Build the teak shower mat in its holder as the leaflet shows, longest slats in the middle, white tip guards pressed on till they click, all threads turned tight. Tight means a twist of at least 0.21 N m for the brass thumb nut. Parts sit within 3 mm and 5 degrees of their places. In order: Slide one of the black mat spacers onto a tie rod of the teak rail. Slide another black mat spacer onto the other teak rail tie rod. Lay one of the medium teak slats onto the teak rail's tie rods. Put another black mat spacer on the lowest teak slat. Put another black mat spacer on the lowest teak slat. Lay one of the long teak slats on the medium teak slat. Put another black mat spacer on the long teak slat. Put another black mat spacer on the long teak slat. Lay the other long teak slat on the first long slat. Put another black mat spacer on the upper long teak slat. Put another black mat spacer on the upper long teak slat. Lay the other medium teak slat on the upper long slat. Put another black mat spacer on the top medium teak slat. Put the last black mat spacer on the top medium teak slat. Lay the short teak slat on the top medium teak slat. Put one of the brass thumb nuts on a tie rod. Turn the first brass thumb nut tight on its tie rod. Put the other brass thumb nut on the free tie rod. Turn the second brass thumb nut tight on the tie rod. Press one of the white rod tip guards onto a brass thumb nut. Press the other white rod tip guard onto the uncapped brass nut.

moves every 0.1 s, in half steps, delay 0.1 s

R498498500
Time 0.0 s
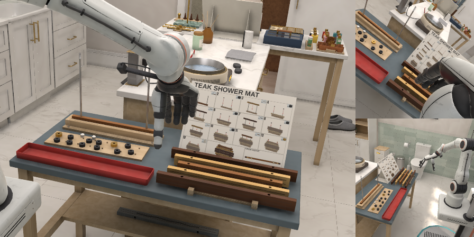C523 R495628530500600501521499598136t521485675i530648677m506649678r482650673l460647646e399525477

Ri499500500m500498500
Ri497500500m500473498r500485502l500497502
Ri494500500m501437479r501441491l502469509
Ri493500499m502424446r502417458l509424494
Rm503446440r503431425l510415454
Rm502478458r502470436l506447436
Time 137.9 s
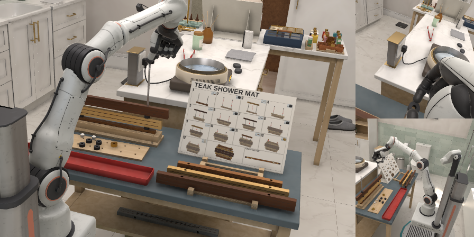C523 R477623669468594505527504596007t526546654i525584657m509564589r486561579l469560572e434592554

R492500498
R494502501498500500500
R496504499
R498508500
R498508498
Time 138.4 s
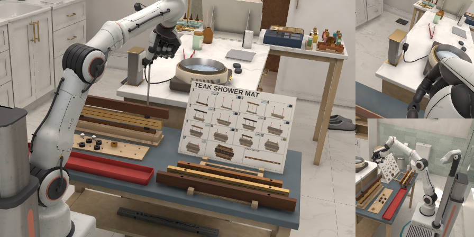C523 R476624669468595502527507596007t526546654i525584657m509564589r486561579l469560572e434593555

R498508498
R498508498
R498510498t500507497
R500510498
R500510498
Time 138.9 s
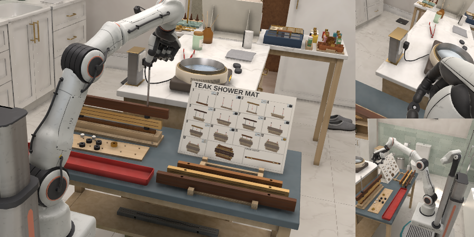C523 R475626669468595502527507596007t526546654i525584657m509564589r486561579l469560572e434592554

R500508498
R498508498
R498508498
R498508498
R498508498
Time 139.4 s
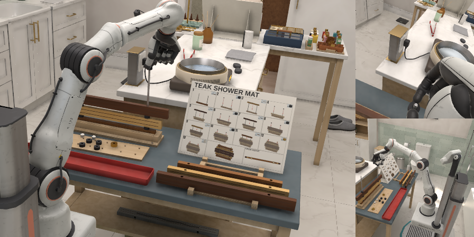C523 R476629669468595502527507596007t525546654i525584657m509564589r486561579l469560572e433592553

R498508498
R500506498
hold
hold
hold
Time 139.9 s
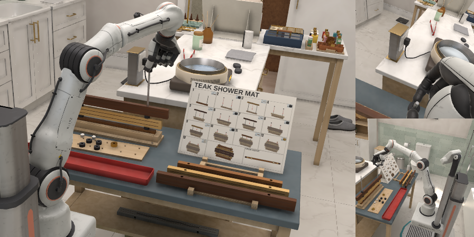C523 R476632669468595502527507596007t525546654i525584657m509564589r486561579l469560572e433591553

R498514498t499506498i501493497
R498534498
R498562498
R498580498
R498596498
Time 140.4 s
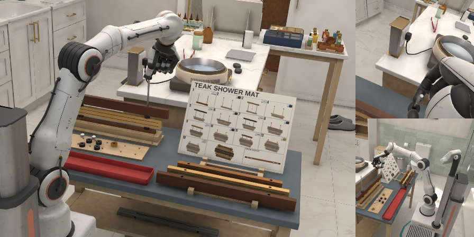C523 R476641669468595502527507596007t524546655i525584657m509564589r486561579l469560572e432591552

R500602498
R501590496
R499572496
R498552498
R500534498
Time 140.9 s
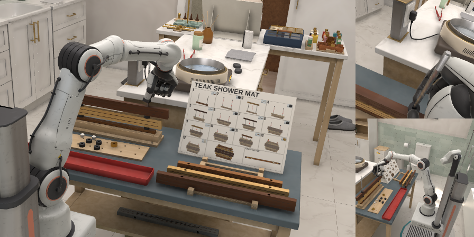C523 R476665669468595502527507596007t524546655i525584657m509564589r486561579l469560572e432591552

R500514498500500500500
hold
R498498498
hold
Rt501505498i501495498
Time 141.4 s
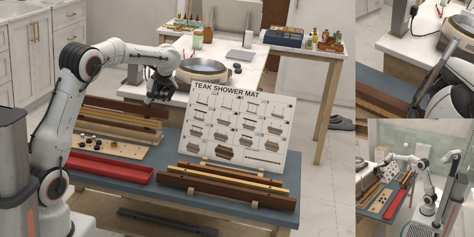C523 R476668669468595502527507596007t524546655i525584657m509564589r486561579l469560572e432591552

R500498500t500502499i500498499
Rt500499500i500501500
Rt500498500
Rt500497500i500502500
Rt500497500i500503500
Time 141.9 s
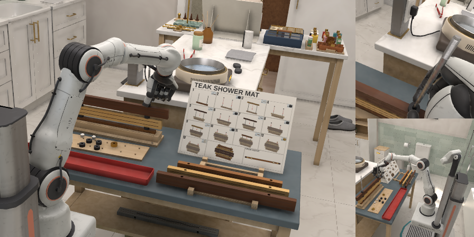C523 R476668669468595502527507596008t524545655i525585657m509564589r486561579l469560572e433591552

Rt500495500i499507500m500499502r500499502l500499502
Rt500495500i499507499m500499508l500500504
Rt500497500m500497511r500497508l500498505
Rm500498510r500498505l501497508
Rm499500507r500496506
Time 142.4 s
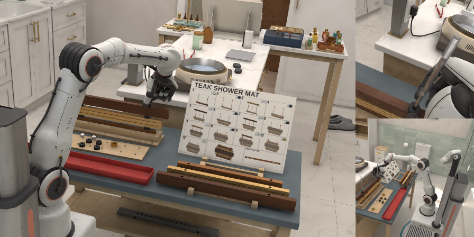C523 R476668669468595502527507596017t524539654i524593656m509561599r486558585l468558577e433591552

Rm499501504r500497505l501500503
R501496496m500501503r500498504l501500502
R511488494r500500503l501500502
R523478489r500501502l501499503
R526474475r500501502l500499501
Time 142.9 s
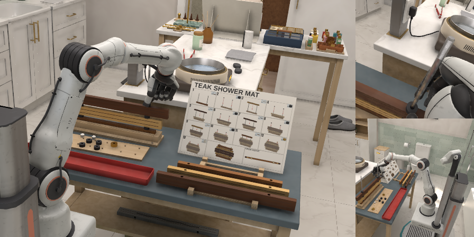C523 R478667669468595502527507596017t524539654i524594656m509562605r486555592l470556583e433591552

R520474457r500501502l500499501
R500478433r500501501
R486484413
R490488404499500496500
R504490405499500494500
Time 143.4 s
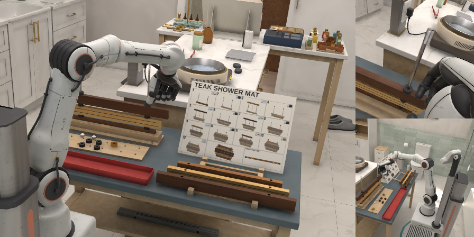C523 R479662652468595503527506596017t524539654i524594656m509562605r486557594l469555585e429587543

R527492414498498489500
R543496425495498485500
R541498445495498487500
R530500464496498489500
R516500481
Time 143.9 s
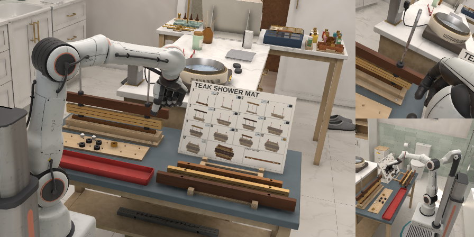C523 R487661633479598503528503596017t524539654i524594656m509562605r486557594l469555585e420584531

hold
hold
hold
hold
hold
Rt500497505i500504506m499500506
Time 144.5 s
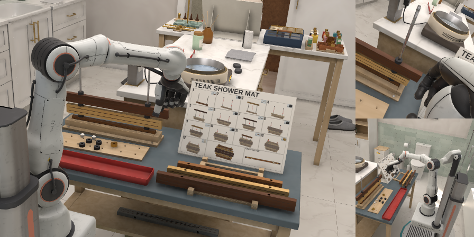C523 R489661632481598501527504596017t524539654i524594656m509562605r486557594l469555585e420584530

Rt500482517i500522519m498503527
Rt501463522i504541521m497532559
Rt501455515i504545511m499576563
Rt498466504i507525502m501572540
Ri507511498m503552510
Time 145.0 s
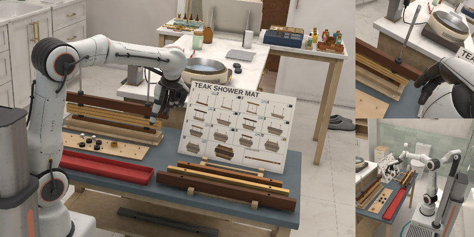C523 R489661632481598501527504596112t525495678i528643678m506615676r486557594l469555585e420584530

Rt497494498i505504499m502521500
hold
hold
hold
R509502488t500510501i500495501m500495499
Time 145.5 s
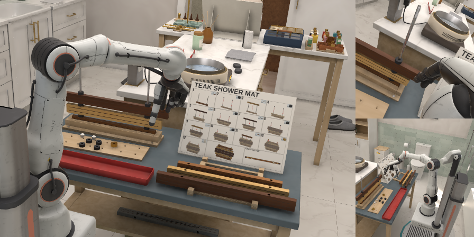C523 R489661632481598501527504596136t521485675i533649677m509649678r486557594l469555585e420584530

R522508476500500498500t500515501i500489501m500489499
R535514461501500496500t500515501i500487501m500488500
R546518447501500494500t500512500i500489500m500487501
R557520435499500494500t500513500i500489500m500487501
R562522432499500494500t500513500i500490500m500488500
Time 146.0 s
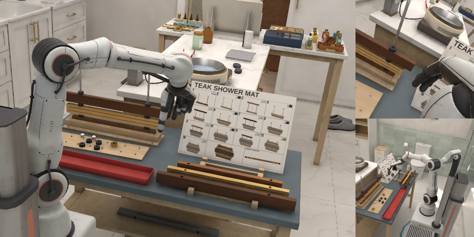C523 R497664622484599502527502596107t521504677i533632678m509633678r486557594l469555585e421584529

R564524430499500494500t500513500i500489500m500488500
R564526430497500493500t500511500i500489500m500488500
R565526428497500493500t500509500i500489500m500488500
R564524430497500493500t500509500i500489500m500488500
R564524430497500493500t500508500i500488500m500487500
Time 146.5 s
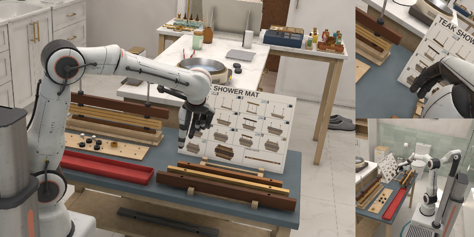C523 R515671603489599502528501596070t521522677i533614678m509613678r486557594l469555585e425584528

R562524432497500493500t500509500i500488500m500487500
R564526430498500491500t500509500i500487500m500487500
R564524430500500492500t500509500i500487500m500487500
R562524430499500494500t500510500i500488500m500494500
R562524430497500493500t500510500i500493500m500495500
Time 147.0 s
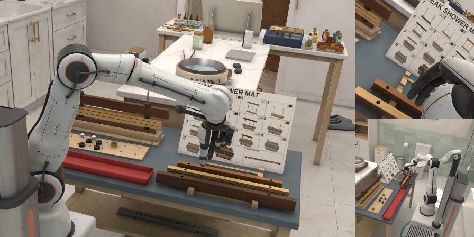C523 R533678584496600502528500596035t521536677i533594679m509592679r486557594l469555585e434586527

R559522437497500493500t500501499i500498499m500497499
R551520444497500493500t500504499i500496499m500495499r500501498l501500498
R536514457t500499500i500499500m500499500r500501500l501500500
R524508473499500496500t500504500i500498500m500499500l501500500
R511504486t500507499i500497499m500498499r500500497l500501497
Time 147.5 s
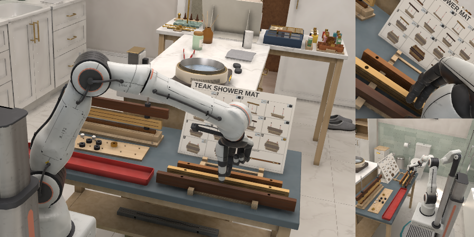C523 R547684569500600501527499596024t521543676i533588678m509587678r486557593l470555584e445590525

Rt500499500i500501500m500501500r500500501l500500501
Rt500499500l500500501
Rt500498501
hold
hold
R498498502
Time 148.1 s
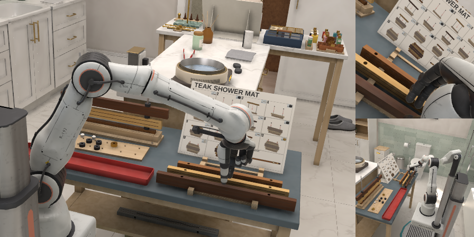C523 R548684567501600500527499596022t521545677i533588678m509588678r486557594l470556585e445590525

hold
R498498502
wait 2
R501514506
R502530511
R502536509
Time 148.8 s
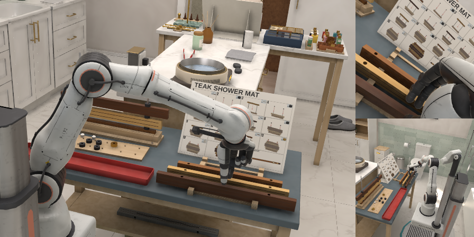C523 R548686569501600500527500596022t521545677i533588678m509588678r486557594l470556585e446590525

R501530504
R500526502
R500522500
R500512500
hold
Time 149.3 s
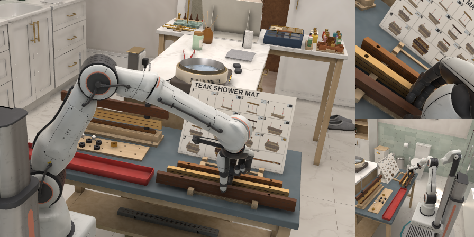C523 R549694570501600500527500596022t521545677i533588678m509588678r486557594l470556585e449592526

hold
Rt500503500i500498500m500498500
R498500500t500505500i500495500m500496500
Rt500505500m500499500
Rt500505500i500495500m500501500
Rt500506498i500497499m500497499r500500499
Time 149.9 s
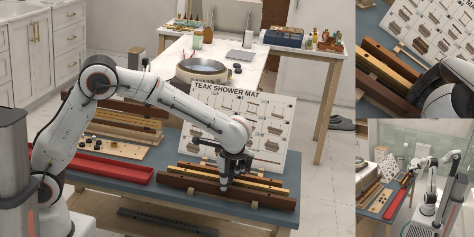C523 R549694570501600500527499596016t521548677i534585678m509586678r486557594l470556585e449592526

Rt502519493i498491496m500490496r500500496l500500497
Rt503531488i497485494m499484493l501500496
Rt504533486i497483493m499483492r500500496l501501496
Rr500500496l501501496
Ri497483494r499500496
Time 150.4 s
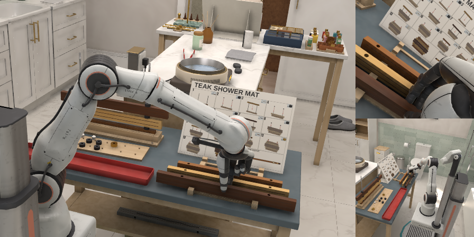C523 R549694570501600501527499596012t521551676i533584678m509584677r486557590l470556581e449592526

Rr499501496l500501497
Rr500501496l500501497
hold
R498496500r500501496l500501497
R498484500
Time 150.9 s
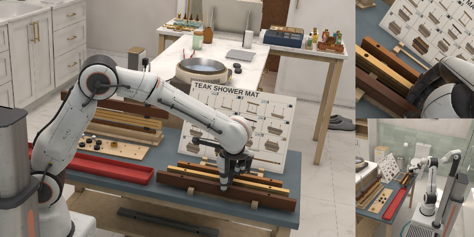C523 R549694570501600501527499596012t522552676i533585678m509585677r486558584l470558576e449592526

R498470500
R498456500r499502498l500501498
R498446502
R492432507
R482424515
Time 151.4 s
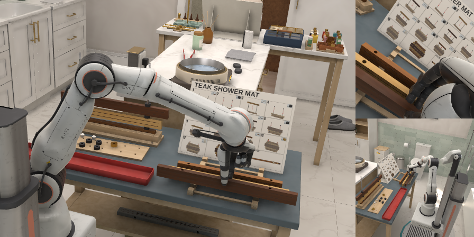C523 R549686570501600500527499596012t522552676i533585678m509585677r486560580l469559572e446591525

R465424531
R445434547
R430446558
R425450562
R425452563
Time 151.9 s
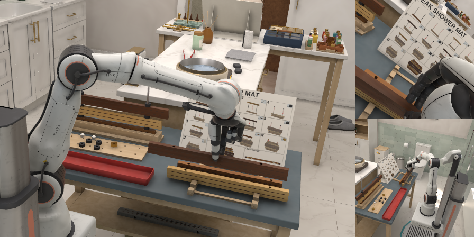C523 R538669579501600500527499596012t522552676i533585678m509585677r485560580l469560572e434586526

R425452563
R427452564
R427452562
R425452563
R425452563
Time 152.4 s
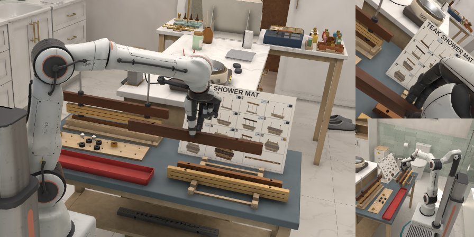C523 R518656597501600500527500596012t522552676i533585678m509585677r485560580l469560572e418583525

R427452564
R427452562
R427452562
R427452562
R427452562
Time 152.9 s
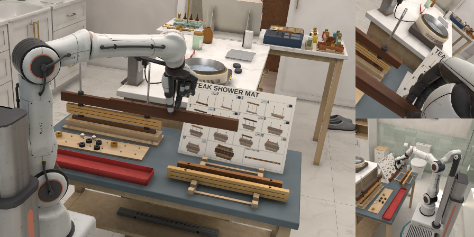C523 R498644614501600500527500596012t522552676i533585678m509585677r485560580l469560572e410583521

R427452562
R425452563
R427452562
R427452562
R427452562t503531487i497482493r500501499
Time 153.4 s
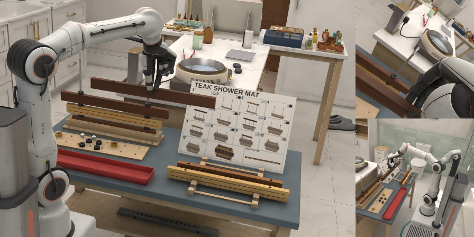C523 R478632632501600500527500596012t522552676i533585678m509585677r485560580l469560572e409583520

R427454562
R427454562
R427452562
R428452560
R427452562
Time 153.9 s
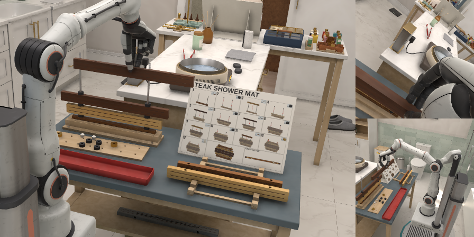C523 R458619649501600500527500596012t522552676i533585678m509585677r486561579l469560572e412583526

R429454564
R437458566
R448466569
R466478570
R486490566
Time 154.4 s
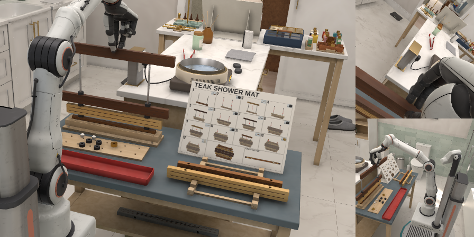C523 R441608667501600500527500596012t522552676i533585678m509584677r486561579l469560572e415585542

R500498555
R506500540
R506500518
R503496503
hold
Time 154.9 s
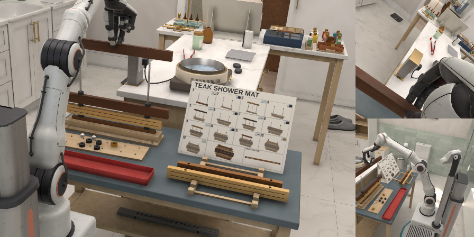C523 R440608681500600500527500596012t522552676i533585678m509585677r486561579l469560572e417591558

hold
hold
hold
hold
R503496495
hold
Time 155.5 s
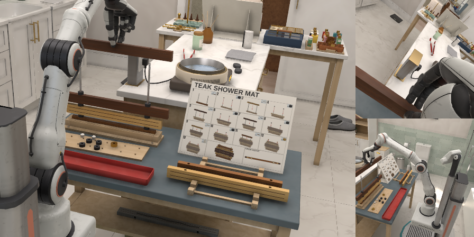C523 R440608681500600500527500596012t522552676i533585678m509585677r486561579l469560572e417590557

hold
hold
hold
R501500496
R500504492502502500500
R498506491
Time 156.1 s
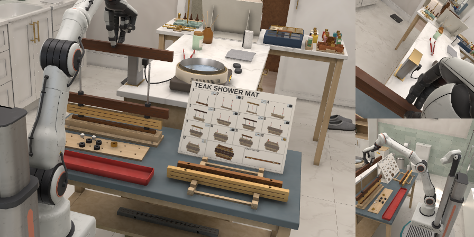C523 R440608680500600500527500596012t522552676i533585678m509585677r486561579l469560572e417590557

R498506491502500498500
R498506491t502531488i498482493
R500506492502498500500
R500506492502498500500
R499506494502496500500
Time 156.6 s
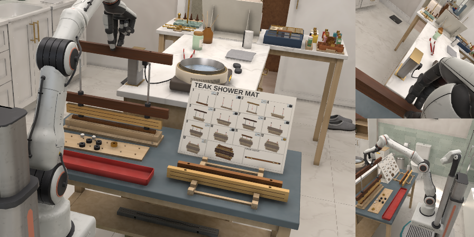C523 R439611679500600502526498596012t521551676i534584678m509585677r486561579l469560572e416588552

R499506496
R501508496
R501508496
R500496498
hold
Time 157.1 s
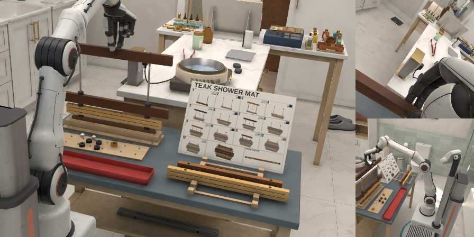C523 R439612678500600503525497597012t521551676i534584677m509584677r486561579l469560572e416587549

hold
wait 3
R501496496
R503494497498504500500
R502490498496508501500t504532488
R500494498498506502500
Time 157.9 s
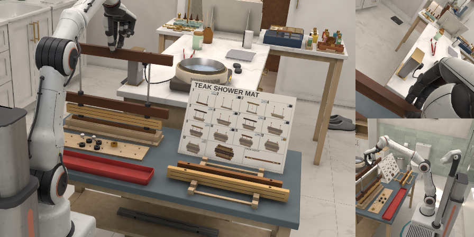C523 R440612678500600502526498596012t521551676i534584677m509585677r486561579l469560572e416588550

R500504498
R500508498
R500508498
R501508496
R501506496
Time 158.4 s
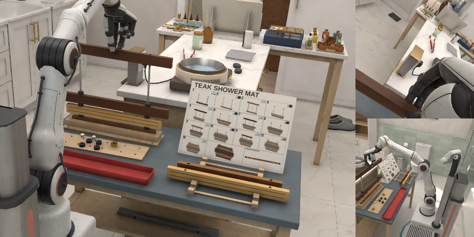C523 R440614679500600501529499596012t521551676i534584677m509584677r486561579l469560572e416588551

R500506498
R500508498
R501508496
R501506496
R501508496
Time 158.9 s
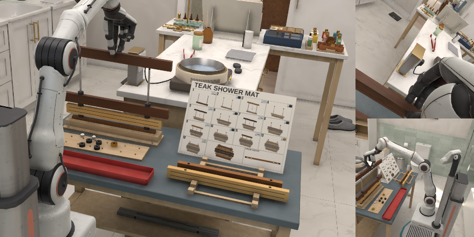C523 R440617679500600501529499596012t521551676i534584677m509584677r486561579l469560572e416587550

R500508498
R500508498
R498508498
hold
hold
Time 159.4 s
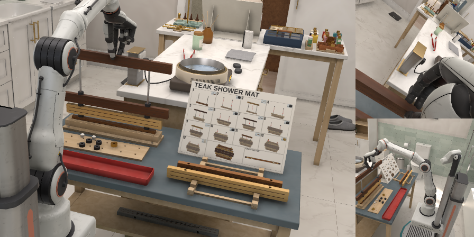C523 R440620679500600501529499596012t521551676i534584677m509584677r486561579l469560572e416587549

R501496496
hold
hold
R500508498t505532487
R500522498
R500542498
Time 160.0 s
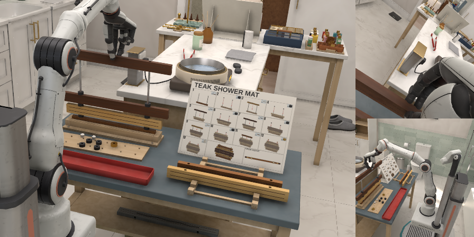C523 R440621679500600501529499596012t521551676i534584677m509584677r486561579l469560572e415587548

R501554496
R501566496
R500572498
R500574498
R501572496500502500500
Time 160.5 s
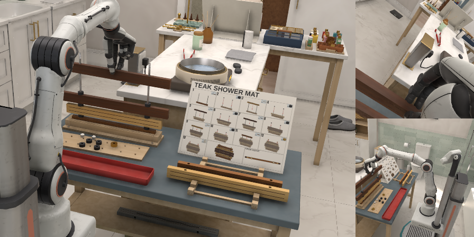C523 R440637679500600501529499596012t522551676i534584677m509584677r486561579l469560572e415586545

R501562496
R498548498
R500532498
R501522496
R501512496
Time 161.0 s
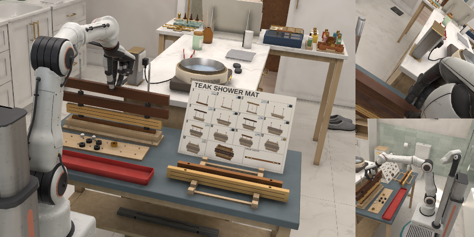C523 R440653679500600500530500596012t522551676i534584677m509584677r486561579l469560572e415586544

hold
hold
R500498498t504528489i497485495m499486494
Rt502512496i499494498m499494498
Rt500499500i500501500m500501500
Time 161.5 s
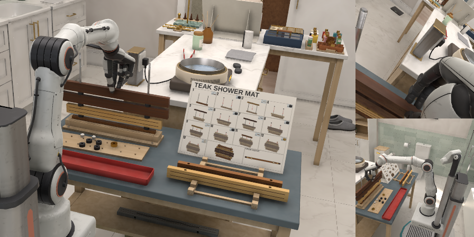C523 R440655679500600501530500596012t522551676i534584678m509585677r486561579l469560572e415586544

Rt500499500
Rt500499500i500502500m500502500
Rt500499500i500502500m500502500
Rt500496500i500504500m500504500r500500501l500500501
Rt500490500i500507500m500507500r500499502l500499502
Rt500492500i500505500m500505500r500497509l501497507
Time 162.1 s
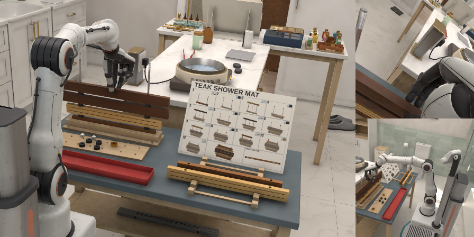C523 R440655679500600501530500595022t521546677i534589678m509589678r486561580l468560572e415586544

Rr500498506l502495507
R500496498r500496506l501498507
R500488498r500498505l500501504
R500478498l500501504
R499464494r500500503
